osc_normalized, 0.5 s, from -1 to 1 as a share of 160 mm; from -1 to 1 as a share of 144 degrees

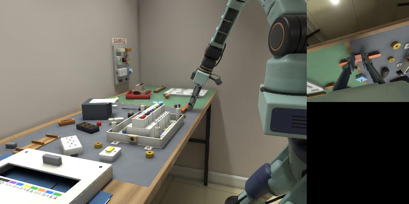R 386 -377 804, 35 0 -94, 1 100 0, 23. Base. Camera 157 722 1093, 35 -91 -23, -93 -36 -2

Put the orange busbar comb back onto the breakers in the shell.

[-0.024, 0.015, 0.105, 0.001, 0.002, 0.000, 1.00, 0.000, 0.000, 0.000]
